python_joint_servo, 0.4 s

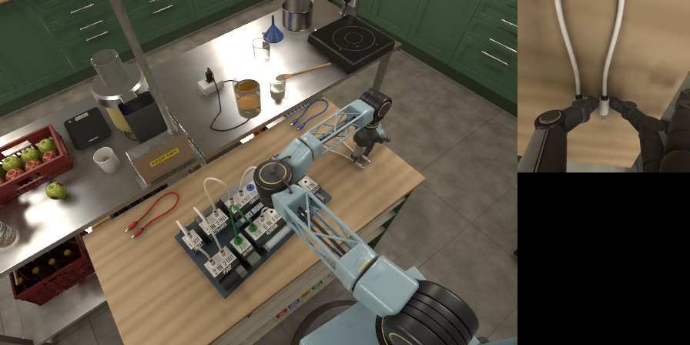R joints -14 98 -91 97 -87 -91 172, 628 -382 24, -7 -2 -100, 25 -97 0, 18, tips 0 -22 176, 30 122 159, 0 20 178, -30 125 157. Torso joints 577. Base. Camera 121 306 1087, 51 -22 -83, -48 -87 -7
arm.servo_j([-0.241, 1.705, -1.587, 1.695, -1.514, -1.591, 3.010])
arm.gripper.move(0.018)
arm.move_thumb(0.000, -0.022, 0.176)
arm.move_index(0.030, 0.122, 0.159)
arm.move_middle(0.000, 0.020, 0.178)
arm.move_ring(-0.030, 0.125, 0.157)
torso.move(0.577)
base.move(0.000, 0.000, 0.000)

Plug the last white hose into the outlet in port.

arm.servo_j([-0.243, 1.710, -1.586, 1.695, -1.511, -1.584, 3.012])
arm.gripper.move(0.000)
arm.move_thumb(0.000, -0.015, 0.176)
arm.move_index(0.030, 0.124, 0.157)
arm.move_middle(0.000, 0.015, 0.178)
